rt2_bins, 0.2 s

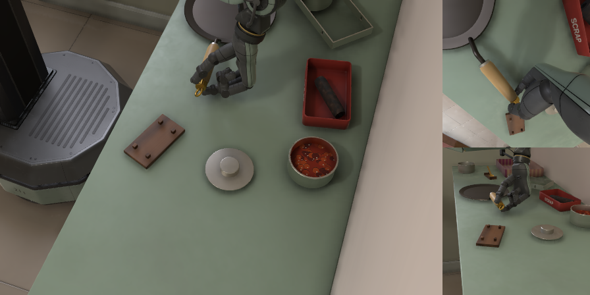R 674 -184 48, -70 -51 -50, 55 7 -83, 11, tips 19 35 148, 21 76 150, 8 54 76, -13 52 67. Camera 1009 -949 1122, -19 49 -85, 93 36 0

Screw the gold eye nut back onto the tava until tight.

0 128 128 129 129 112 128 219 128 124 128 127 133 128 128 128 128 128 128 129
